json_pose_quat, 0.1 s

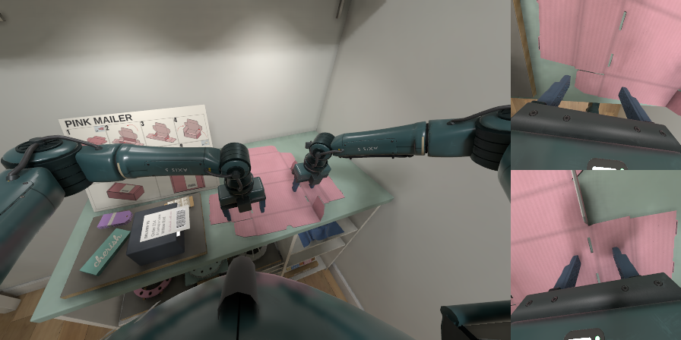R 525 -214 16, 17 3 -98, 18 -98 0, 60. L 397 4 61, 6 -7 -100, 17 -98 8, 90. Base. Camera 110 -5 494, 73 -5 -68, -7 -100 0
{"right": {"position": [0.525, -0.214, 0.016], "rotation": [0.008, -0.992, -0.088, -0.087], "gripper": 0.060}, "left": {"position": [0.397, 0.004, 0.061], "rotation": [0.036, 0.995, 0.085, 0.029], "gripper": 0.090}, "base": [0.000, 0.000, 0.000]}

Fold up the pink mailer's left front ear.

{"right": {"position": [0.524, -0.213, 0.005], "rotation": [0.009, -0.992, -0.090, -0.085]}, "left": {"position": [0.385, 0.003, 0.049], "rotation": [0.019, 0.996, 0.084, 0.005]}}
